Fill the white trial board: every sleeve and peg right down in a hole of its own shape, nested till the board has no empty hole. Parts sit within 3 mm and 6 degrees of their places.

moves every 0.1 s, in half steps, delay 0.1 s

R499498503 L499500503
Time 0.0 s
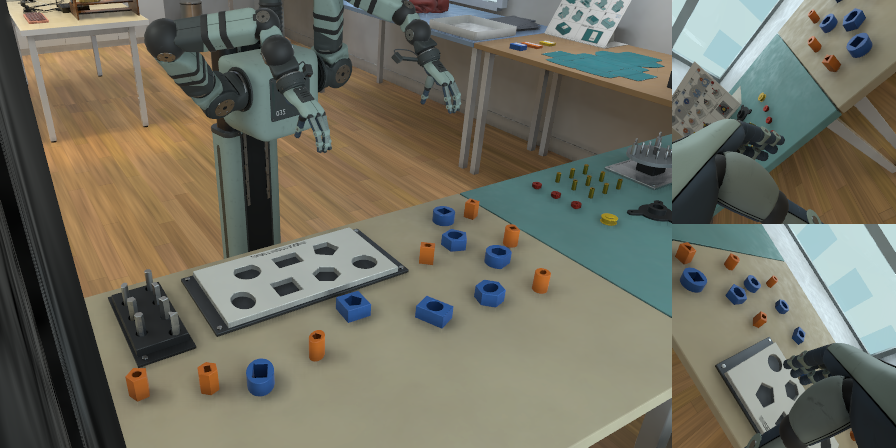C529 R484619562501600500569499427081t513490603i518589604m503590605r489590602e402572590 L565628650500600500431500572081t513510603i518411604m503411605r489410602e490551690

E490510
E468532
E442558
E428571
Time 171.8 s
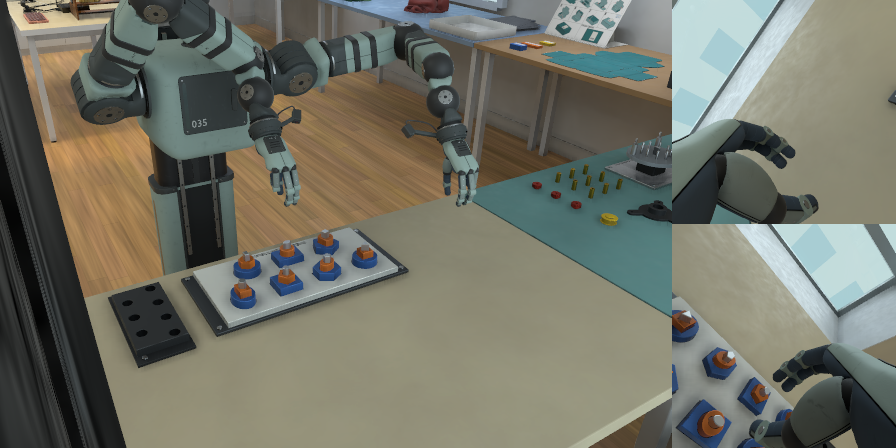C529 R473628513504600497545495411040t513513604i520565605m505566605r492534555e420537515 L561640537500600500457500590038t513486605i520435605m505435605r492466555e538579626

hold
hold
hold
hold
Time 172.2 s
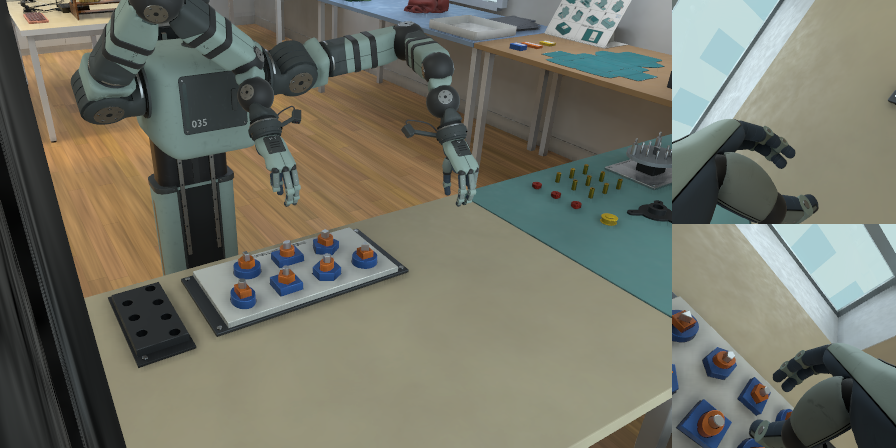C529 R473628513504600497545495411040t513513604i520565605m505566605r492534555e420537515 L561640537500600500457500590038t513486605i520435605m505435605r492466555e538579626

hold
hold
hold
hold
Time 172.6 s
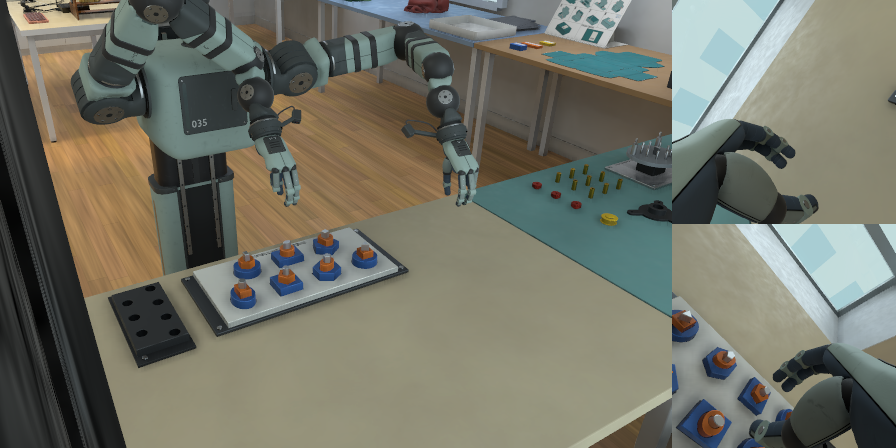C529 R473628513504600497545495411040t513513604i520565605m505566605r492534555e420537515 L561640537500600500457500590038t513486605i520435605m505435605r492466555e538579626

done
